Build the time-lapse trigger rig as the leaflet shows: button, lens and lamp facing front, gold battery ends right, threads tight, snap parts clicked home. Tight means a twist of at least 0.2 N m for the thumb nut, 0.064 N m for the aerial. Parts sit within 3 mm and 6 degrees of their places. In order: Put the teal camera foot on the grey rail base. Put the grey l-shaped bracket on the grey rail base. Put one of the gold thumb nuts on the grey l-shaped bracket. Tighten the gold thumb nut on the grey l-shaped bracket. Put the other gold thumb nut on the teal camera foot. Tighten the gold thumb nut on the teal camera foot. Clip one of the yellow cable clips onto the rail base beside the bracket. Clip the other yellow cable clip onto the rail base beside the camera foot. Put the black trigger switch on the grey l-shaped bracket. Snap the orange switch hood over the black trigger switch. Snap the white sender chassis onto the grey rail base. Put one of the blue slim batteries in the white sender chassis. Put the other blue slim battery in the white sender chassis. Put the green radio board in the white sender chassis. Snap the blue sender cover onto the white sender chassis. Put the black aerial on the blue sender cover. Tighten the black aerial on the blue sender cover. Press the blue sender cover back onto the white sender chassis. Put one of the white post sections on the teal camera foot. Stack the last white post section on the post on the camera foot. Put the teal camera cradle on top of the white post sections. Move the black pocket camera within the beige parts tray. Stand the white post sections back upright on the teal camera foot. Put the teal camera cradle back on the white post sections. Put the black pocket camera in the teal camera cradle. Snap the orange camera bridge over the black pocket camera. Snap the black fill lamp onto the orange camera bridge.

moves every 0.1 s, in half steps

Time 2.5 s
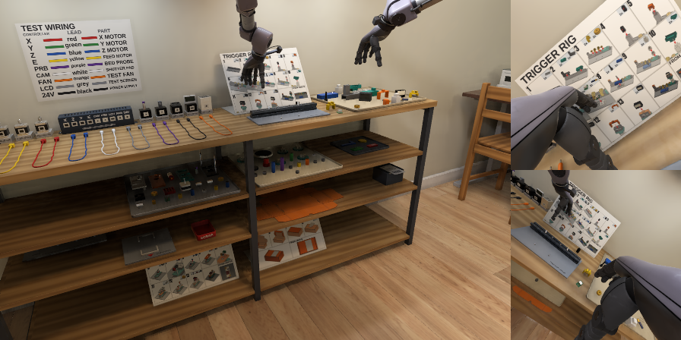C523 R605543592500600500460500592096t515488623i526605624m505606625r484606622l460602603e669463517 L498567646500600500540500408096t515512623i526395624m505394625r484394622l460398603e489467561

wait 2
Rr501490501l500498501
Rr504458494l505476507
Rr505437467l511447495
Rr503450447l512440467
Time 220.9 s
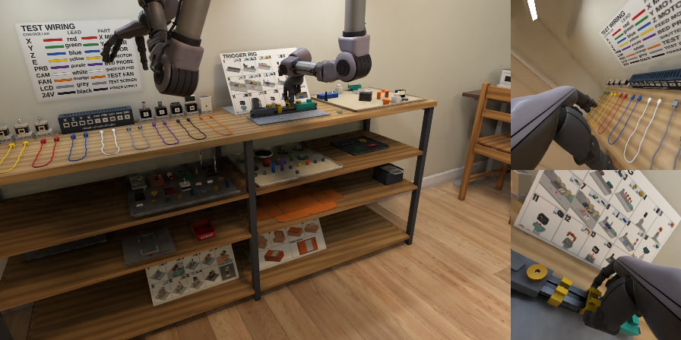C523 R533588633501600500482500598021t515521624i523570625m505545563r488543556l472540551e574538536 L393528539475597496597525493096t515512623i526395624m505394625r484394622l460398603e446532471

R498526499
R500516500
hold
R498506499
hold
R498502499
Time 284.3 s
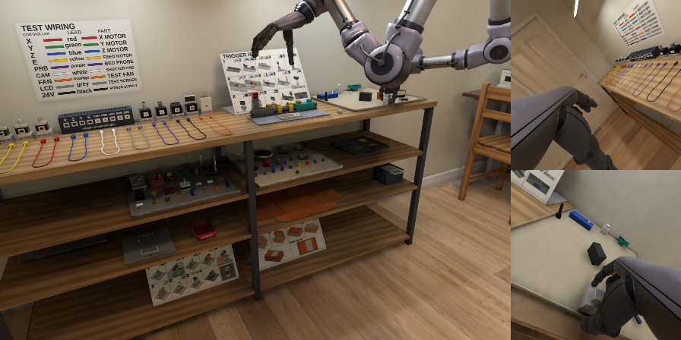C523 R651592651500600500472500596034t515513624i524581626m505543573r489540565l473538559e712533567 L510528522476597491596525515096t515512623i526395624m505394625r484394622l460398603e577532468

hold
hold
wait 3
R500490500
R500468500
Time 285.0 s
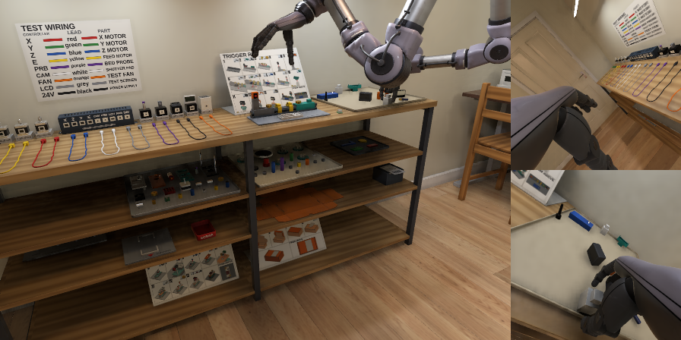C523 R651591651500600500472500596035t514512624i524581626m505544574r489540566l473538559e712533567 L510528522476597491596525515096t515512623i526395624m505394625r484394622l460398603e577532468

R505454515500496500500
R513452539500490500500
R521470564500486500500
R525498578502484501500
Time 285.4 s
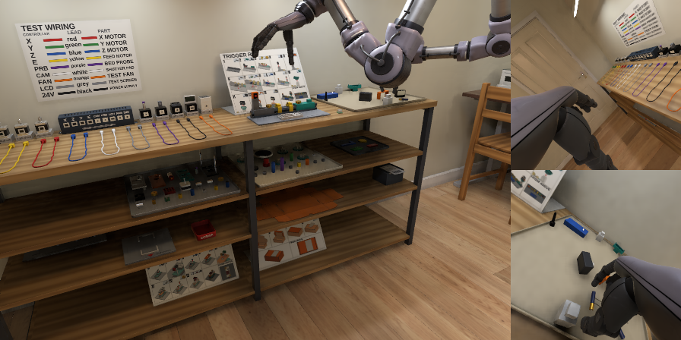C523 R653583659500600500466500594035t515512624i524581626m505544574r489540566l473538559e719528577 L510528522476597491596525515096t515512623i526395624m505394625r484394622l460398603e577532468

R525522568502484501500
R513534539
R505530515
R501516503
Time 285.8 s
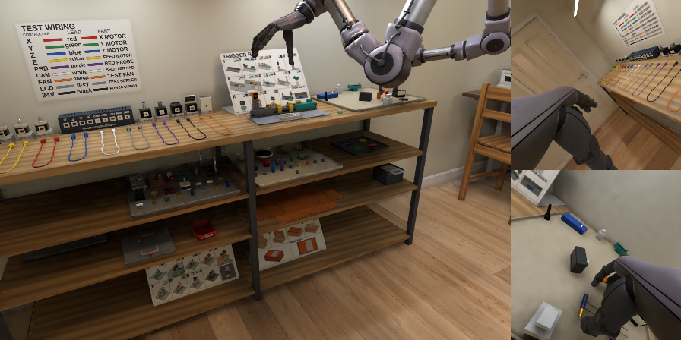C523 R657589669499600500459499591035t515512624i524581626m505544574r489540566l473538559e718526584 L510528522476597491596525515096t515512623i526395624m505394625r484394622l460398603e577532468

hold
hold
R498500499500498500500
hold
